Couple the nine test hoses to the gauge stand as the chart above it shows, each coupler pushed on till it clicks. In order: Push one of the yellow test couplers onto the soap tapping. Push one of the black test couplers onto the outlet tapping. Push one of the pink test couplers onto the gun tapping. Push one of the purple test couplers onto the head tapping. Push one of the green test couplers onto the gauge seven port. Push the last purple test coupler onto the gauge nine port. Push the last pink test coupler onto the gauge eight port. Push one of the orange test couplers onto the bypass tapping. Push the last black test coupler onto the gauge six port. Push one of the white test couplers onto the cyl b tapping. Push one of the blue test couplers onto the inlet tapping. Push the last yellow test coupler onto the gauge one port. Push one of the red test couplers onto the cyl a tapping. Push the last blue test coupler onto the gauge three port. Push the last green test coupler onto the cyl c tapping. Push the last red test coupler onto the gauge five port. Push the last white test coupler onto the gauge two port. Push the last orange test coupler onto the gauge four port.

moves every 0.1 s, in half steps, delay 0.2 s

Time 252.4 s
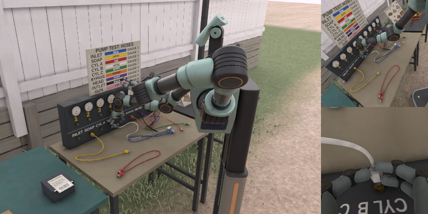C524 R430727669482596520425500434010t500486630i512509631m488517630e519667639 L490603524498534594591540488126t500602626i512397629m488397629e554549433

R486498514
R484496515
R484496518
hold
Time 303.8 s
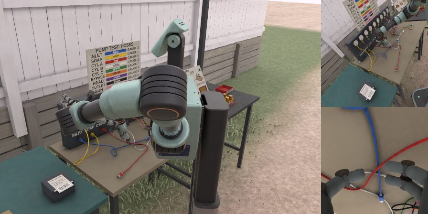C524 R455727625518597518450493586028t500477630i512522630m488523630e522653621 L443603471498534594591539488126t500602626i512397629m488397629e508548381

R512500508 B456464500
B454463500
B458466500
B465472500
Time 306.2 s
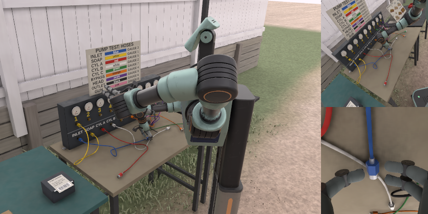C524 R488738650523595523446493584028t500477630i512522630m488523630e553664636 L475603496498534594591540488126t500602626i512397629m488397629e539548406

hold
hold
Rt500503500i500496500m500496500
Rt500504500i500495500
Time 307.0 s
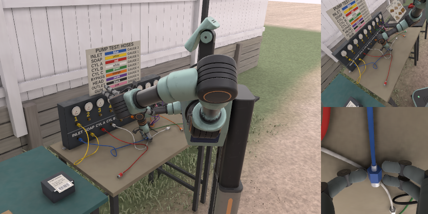C524 R488740650523595523446493584021t500480629i512518630m488519630e553666634 L475603496498534594591539488126t500602626i512397629m488397629e539548406

Rt500504500i500495500m500501500
Rt500502499i500498499m500498499
Rt500507496i500494496m500492497
Rt500513492i500489493m500487494
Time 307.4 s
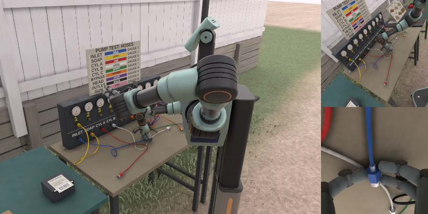C524 R488740650522595523446493584016t500482629i512513631m488517631e553666634 L475603496498534594591540488126t500602626i512397629m488397629e539548406

Rt500514492i500488494m500487494
hold
Rt500514492
Ri500489494m500488494
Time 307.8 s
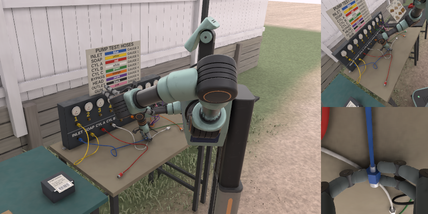C524 R488740650522595523446493584012t500483628i512512629m488514629e553666634 L475603496498534594591540488126t500602626i512397629m488397629e539548406

Ri500488494
hold
hold
R503500500
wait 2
R501480502
R496456501500496500500
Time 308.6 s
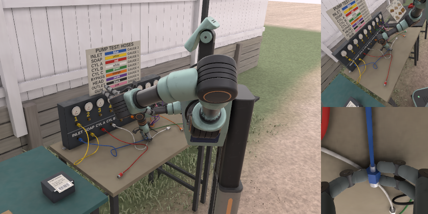C524 R488740650522595523446493584012t500484629i512511630m488514630e553666634 L475603496498534594591540488126t500602626i512397629m488397629e539548406

R475434497498482501500
R454424490497464500500
R433432487499448498500
R419444485499436498500
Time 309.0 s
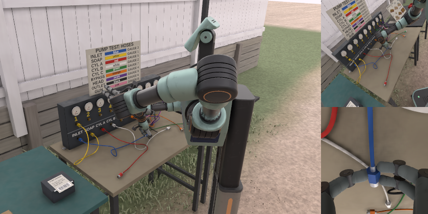C524 R486732650521595524441493580012t500484629i512511630m488513630e552662638 L475603497498534594591540488126t500602626i512397629m488397629e539548406

R420456487497434500500
R427462489497434500500
R432464488499430498500
R436466487498432497500
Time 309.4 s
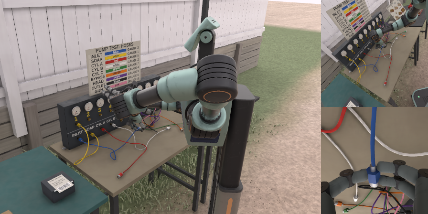C524 R470720648510595529413495549012t500484629i512511630m488513630e544665635 L475603496498534594591539488126t500602626i512397629m488397629e539548406

R434464488498430497500
R434464488499432498500
R432464488500430500500
R430464489499432498500
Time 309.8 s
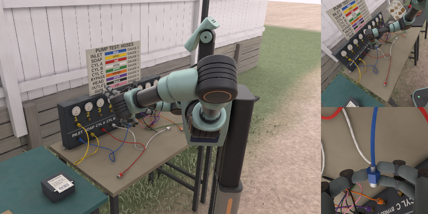C524 R455713646498596529400497500012t500484629i512511630m488513630e535668631 L475603496498534594591540488126t500602626i512397629m488397629e539548406

R423460490500432497500
R417460489500434497500
R414470504500440497500
R416482523502452499500
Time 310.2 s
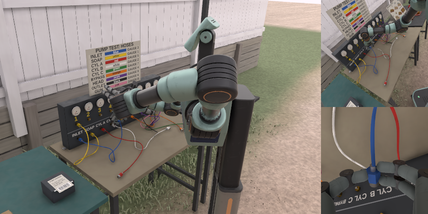C524 R439706643486596524412499452012t500484629i512511630m488513630e525668628 L475603496498534594591540488126t500602626i512397629m488397629e539548406

R438494529500474500500
R463500527
R485500517
R498498504501500502500
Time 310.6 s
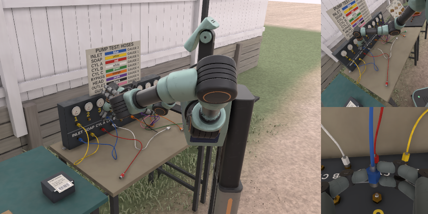C524 R421702646480596518433500425012t500484629i512511630m488513630e510664623 L475603496498534594591539488126t500602626i512397629m488397629e539548406

hold
hold
R493498508
R486496514
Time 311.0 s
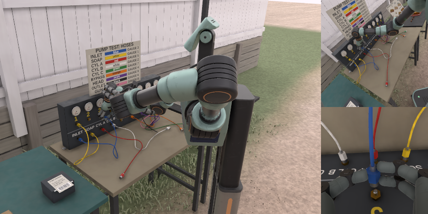C524 R419702648480596518434500425012t500484629i512511630m488513630e507662623 L475603497498534594591540488126t500602626i512397629m488397629e539549406

R482496516
R487498513
R490496510
R492496509
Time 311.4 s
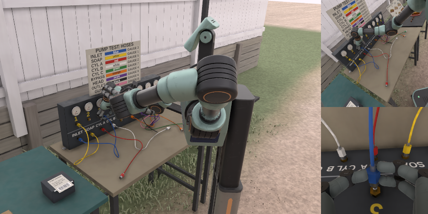C524 R416702651480596518434500425012t500484629i512511630m488513630e504661622 L475603496498534594591540488126t500602626i512397629m488397629e539548406

R492496509
R490498510
R489498512
R487498513
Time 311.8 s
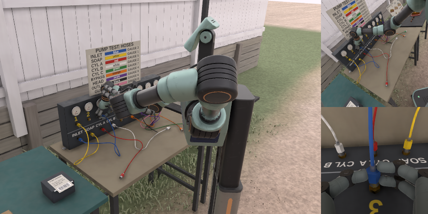C524 R414702653480596517434500425012t500484629i512511630m488513629e502659622 L475603496498534594591540488126t500602626i512397629m488397629e539549406

R485498517501500502500
R485496517
R488498514
hold
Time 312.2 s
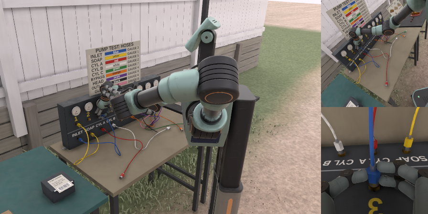C524 R413702654480596518434500425012t500484629i512511630m488513629e499657621 L476603496498534594591540488126t500602626i512397629m488397629e539548406

R493496508
R500496503
R504498499
R509498495
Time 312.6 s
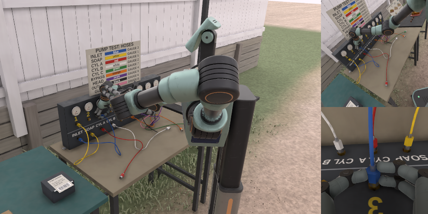C524 R412702654480596518434500425012t500483629i512511630m488513629e499657621 L476603496498534594591540488126t500602626i512397629m488397629e539548406

R509498495
hold
hold
R504496499500500500500
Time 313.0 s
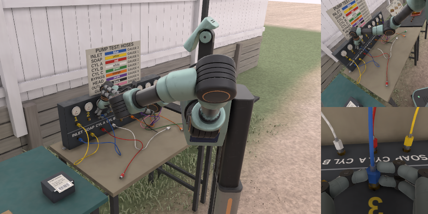C524 R413702654479596518434500425012t500484629i512511630m488513629e501658622 L475603497498534594591539488126t500602626i512397629m488397629e539548406

hold
hold
hold
Rt500513492i500490494m500489495
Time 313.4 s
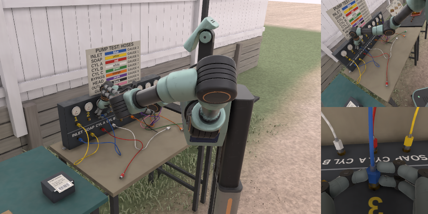C524 R413702654479596518434500425012t500484629i512511630m488513629e501658622 L475603497498534594591540488126t500602626i512397629m488397629e539549406

Rt500506497i500495498m500495498
Rt500499500i500501500m500501500
Rt500498500i500502500m500502500
Rt500497500i500503500m500503500
R503498498t500496500i500503499m500504500
Rt500495500i500509500m500508501
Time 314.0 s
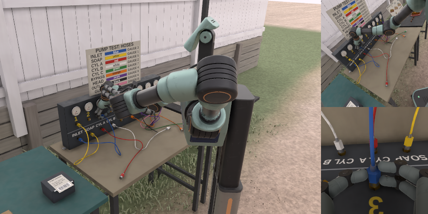C524 R413702654479596518434500425016t500482629i512513631m488515629e501658622 L475603496498534594591540488126t500602626i512397629m488397629e539549406

Ri500507500m500506501
Rt500498500
hold
hold
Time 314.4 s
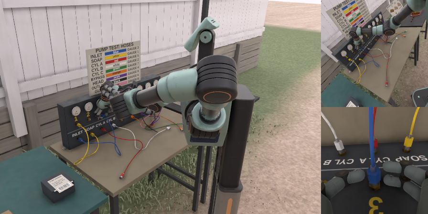C524 R413702654479596518434500425027t500477629i512521631m488521630e501658621 L475603496498534594591540488126t500602626i512397629m488397629e539548406

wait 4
R502496499
hold
hold
hold
R515486490
R533470481500502500500
R557452488500518500500
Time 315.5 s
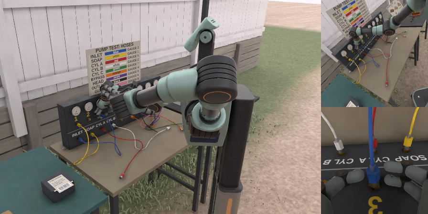C524 R413701653479596518434500425028t500476629i512521631m488522630e501658621 L475603496498534594591540488126t500602626i512397629m488397629e539549406

R572444504499536498500
R577460523497552500500
R574482538497564500500
R570494544498570501500
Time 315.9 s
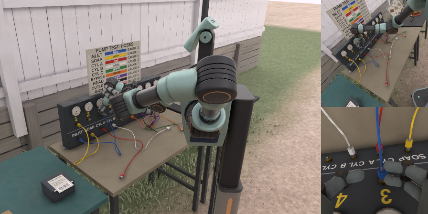C524 R423693651482596521425500434028t500476629i512521631m488522630e509660627 L475603496498534594591540488126t500602626i512397629m488397629e539549406

R565498543498570501500
R562500540498570501500
R561498538498570501500
R567498539498570501500
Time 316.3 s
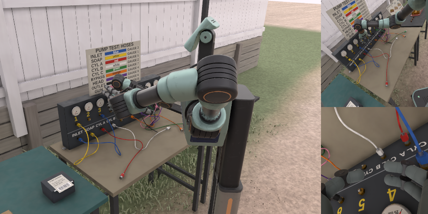C524 R438691660493596526403498478028t500476629i512521631m488522630e519657636 L475603497498534594591539488126t500602626i512397629m488397629e539548406

R569496542500570503500
R572498545500566503500 L504498499
R570498544498556501500
R560498537500542500500
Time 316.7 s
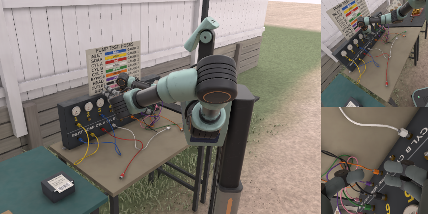C524 R452691669505596526404497529028t500476629i512521631m488522630e527651644 L475603496498534594591539488126t500602626i512397629m488397629e539548406

R543496525500524500500
R524496511500510500500
hold
hold
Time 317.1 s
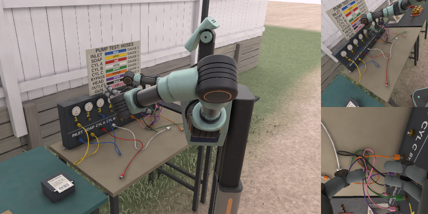C524 R464691677512597523418496557028t500476629i512521631m488522630e536640652 L475603497498534594591540488126t500602626i512397629m488397629e539548406

hold
R502498499
B494498500
B483496500
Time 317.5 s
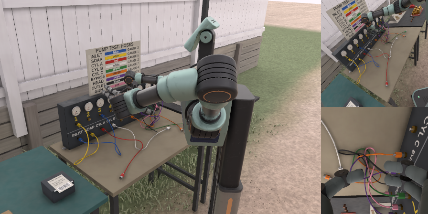C524 R465691677512596523419496558028t500476629i512521631m488522630e537639653 L475603497498534594591539488126t500602626i512397629m488397629e539548406

B469493500
B457491500
B449489499
B441487499
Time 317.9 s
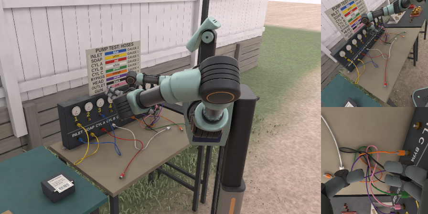C524 R470692678513596523419497558028t500476629i512521631m488522630e544638655 L479604498498534594591539488126t500602626i512397629m488397629e546549407

B439487499
B437486500
B440487500
B445488500
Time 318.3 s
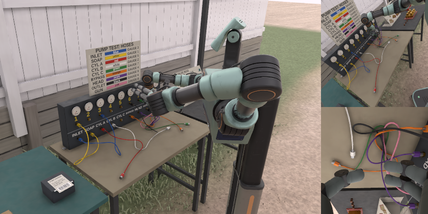C524 R497691684512596523419496558028t500476629i512521631m488522630e568638660 L507603503498534594591540488126t500602626i512397629m488397629e570549412

B450489499
B461491499
B472494500
B485497500
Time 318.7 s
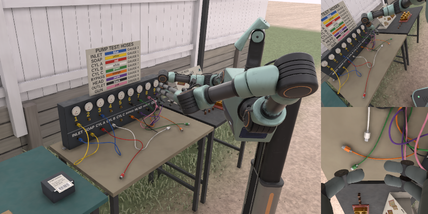C524 R521691689512597523419496558028t500476629i512521631m488522630e592639664 L531603508498534594591540488126t500602626i512397629m488397629e593548418

hold
hold
hold
hold
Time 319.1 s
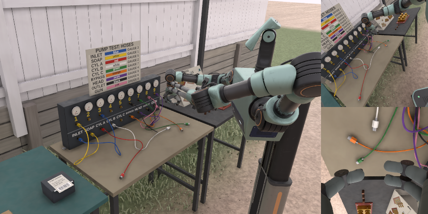C524 R530691691512597523419496558028t500476629i512521631m488522630e600639666 L539603510498534594591540488126t500602626i512397629m488397629e601548419

hold
hold
R517510505500506500500 L506498498
R526530513500514500500
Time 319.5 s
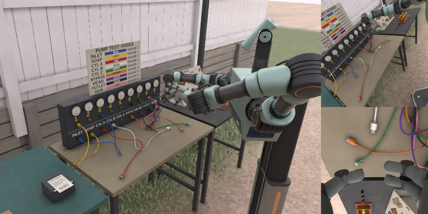C524 R528691690512596523419496558028t500476629i512521631m488522630e600639666 L537603510498534594591539488126t500602626i512397629m488397629e601548419

R540550525500532503500
R552560533500548503500
R561566536500558503500
R561566536502564503500
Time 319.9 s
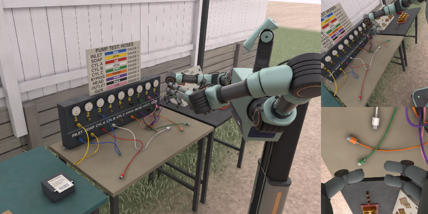C524 R533697693514597522426496567028t500476629i512521631m488522630e603637667 L537603510498534594591539488126t500602626i512397629m488397629e601548419

R560564534502566503500
R559566532501566502500
R557564534501560502500
R553562532502550503500
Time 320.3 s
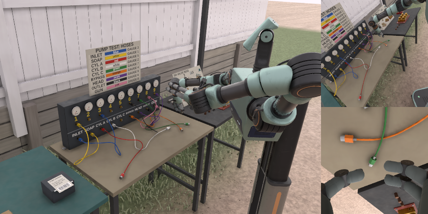C524 R546712701521597514464494593028t500476629i512521631m488522630e607637667 L538603510498534594591540488126t500602626i512397629m488397629e601548419

R546548525503534500500
R531530516503518500500
R515514506
R506502501
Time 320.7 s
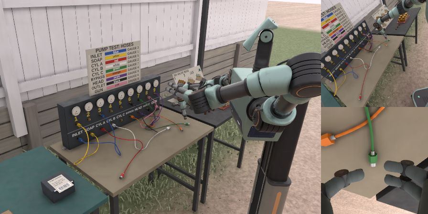C524 R557725707524597506501494600028t500476629i512521631m488522630e607643665 L537603510498534594591539488126t500602626i512397629m488397629e601548419

hold
hold
hold
hold
hold
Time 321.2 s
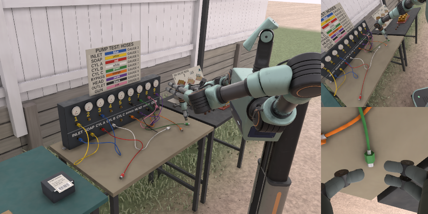C524 R558727709524597506503493600028t500476629i512521631m488522630e608643664 L537603510498534594591539488126t500602626i512397629m488397629e601548419

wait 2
R505506496
R508516494500500503500
R509530493498498504500
R511540494499498506500
R509544495
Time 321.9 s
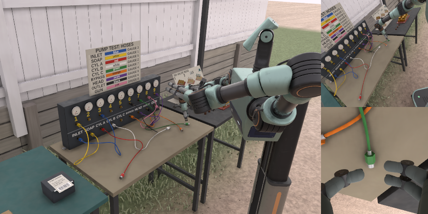C524 R559729708523597506503493600028t500476629i512521631m488522630e608644664 L537603510498534594591540488126t500602626i512397629m488397629e601548419

R506540498501498502500
R500530497
R500518497
hold
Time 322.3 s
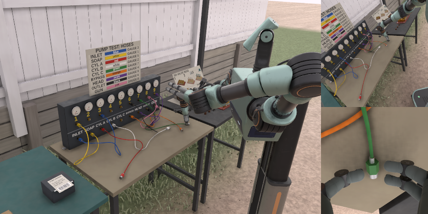C524 R560738707521598506502494600028t500476629i512521631m488522630e607650661 L538603510498534594591540488126t500602626i512397629m488397629e601548419

hold
R502498499
R502498499t500505500i500495500m500496500
Rt500506500m500495500
